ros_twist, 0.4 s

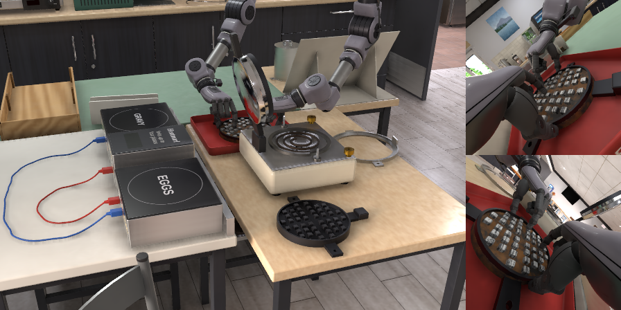R 477 -35 35, 21 34 -92, 17 91 38, 42, tips 15 7 124, 24 85 126, 5 43 74, -11 40 66, -27 38 60. L 417 74 35, 29 -28 -91, -60 69 -40, 42, tips 15 -6 124, 24 -83 125, 5 -44 74, -11 -40 66, -27 -37 59. Base. Camera 1734 1023 747, -69 -56 -45, -63 78 0

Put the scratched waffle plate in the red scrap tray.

right_twist: {linear: {x: 0.008, y: -0.014, z: -0.001}, angular: {x: 0.00, y: 0.00, z: 0.00}}
right_gripper: {position: 0.034}
right_thumb: {thumb_x: 0.001, thumb_y: -0.042, thumb_z: 0.016}
right_index: {index_x: 0.003, index_y: 0.022, index_z: 0.000}
right_middle: {middle_x: 0.000, middle_y: 0.000, middle_z: 0.000}
right_ring: {ring_x: 0.000, ring_y: 0.000, ring_z: 0.000}
right_little: {little_x: 0.000, little_y: 0.000, little_z: 0.000}
left_twist: {linear: {x: -0.008, y: 0.015, z: 0.000}, angular: {x: 0.00, y: 0.00, z: 0.00}}
left_gripper: {position: 0.033}
left_thumb: {thumb_x: 0.000, thumb_y: 0.037, thumb_z: 0.013}
left_index: {index_x: 0.001, index_y: -0.019, index_z: 0.000}
left_middle: {middle_x: 0.000, middle_y: 0.000, middle_z: 0.000}
left_ring: {ring_x: 0.000, ring_y: 0.000, ring_z: 0.000}
left_little: {little_x: 0.000, little_y: 0.000, little_z: 0.000}
cmd_vel: {linear: {x: 0.000, y: 0.000}, angular: {z: 0.000}}
